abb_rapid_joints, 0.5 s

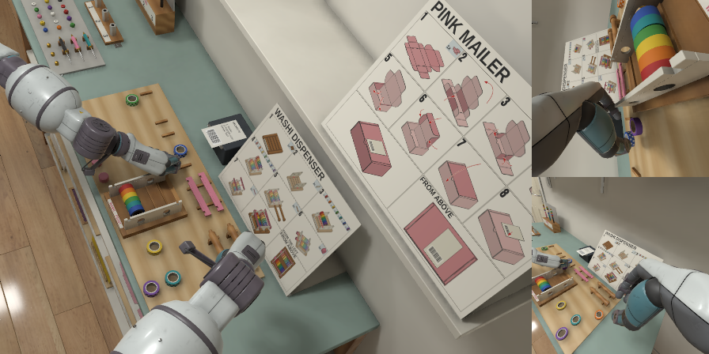R joints 110 68 -86 95 104 -53 5, 755 -345 295, -12 29 -95, 92 40 0, 26, tips 21 35 153, 30 81 155, 6 81 155. L joints 82 42 -83 103 6 -53 15, 816 137 60, 62 44 -65, -59 81 0, 29, tips 21 -24 153, 22 -92 155, 9 -54 92. Torso joints 476. Base. Camera 403 -839 1388, 39 48 -79, 88 -45 16
T_ROB_R: MoveAbsJ [110.2,68.0,-86.2,94.9,104.5,-52.8,4.6], vmax, fine, tool0;
T_ROB_R: g_MoveTo 26.2;
T_ROB_R: Set_thumb [21.1,34.5,153.2];
T_ROB_R: Set_index [30.1,80.9,154.8];
T_ROB_R: Set_middle [5.6,81.4,154.6];
T_ROB_L: MoveAbsJ [81.6,42.0,-83.1,102.6,5.9,-53.4,14.6], vmax, fine, tool0;
T_ROB_L: g_MoveTo 29.1;
T_ROB_L: Set_thumb [21.2,-23.7,153.4];
T_ROB_L: Set_index [21.6,-92.0,154.8];
T_ROB_L: Set_middle [8.9,-54.3,92.4];
Set_torso [476.2];
Set_base [0.0,0.0,0.0];

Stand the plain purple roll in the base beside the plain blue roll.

T_ROB_R: MoveAbsJ [110.4,68.0,-86.2,94.9,104.5,-52.9,4.6], vmax, fine, tool0;
T_ROB_R: g_MoveTo 26.3;
T_ROB_R: Set_thumb [21.0,34.7,153.2];
T_ROB_R: Set_index [30.1,81.4,154.6];
T_ROB_R: Set_middle [5.6,81.5,154.6];
T_ROB_L: MoveAbsJ [81.5,42.0,-83.4,102.6,5.0,-53.2,14.7], vmax, fine, tool0;
T_ROB_L: g_MoveTo 29.3;
T_ROB_L: Set_thumb [21.2,-23.8,153.4];
T_ROB_L: Set_index [21.5,-92.2,154.8];
T_ROB_L: Set_middle [8.9,-54.4,92.0];
Set_base [0.1,0.1,0.0];
